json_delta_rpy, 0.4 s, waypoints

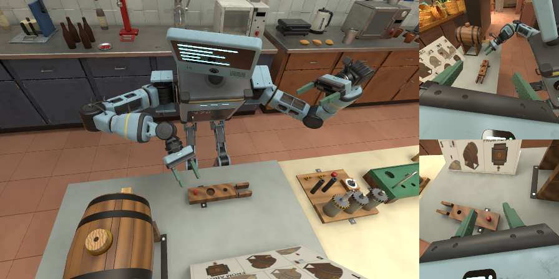R 553 -163 139, 72 35 -61, 43 -90 -1, 59. L 419 304 401, 19 -93 -32, -96 -11 -26, 110. Base. Camera 959 -191 793, -67 15 -72, 17 98 5

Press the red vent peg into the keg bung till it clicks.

{"right": {"position": {"x": -10.1, "y": 9.9, "z": -25.7}, "rotation": {"roll": -0.1, "pitch": -0.1, "yaw": 2.7}}, "left": {"position": {"x": 0.2, "y": 0.3, "z": -0.3}}, "base": {"forward": 0.1, "left": 0.0, "turn_left": 0.0}}
